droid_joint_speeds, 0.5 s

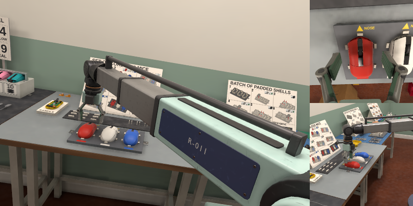R joints 53 89 170 169 0 -89 37, 534 -636 857, 0 0 -100, -100 0 0, 78. Torso joints 613. Camera 290 207 1275, -2 -94 -33, -99 -3 16

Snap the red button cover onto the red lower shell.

[0.06, 0.16, -0.034, -0.034, 0.00, -0.16, -0.06, 0.06, 0.000]
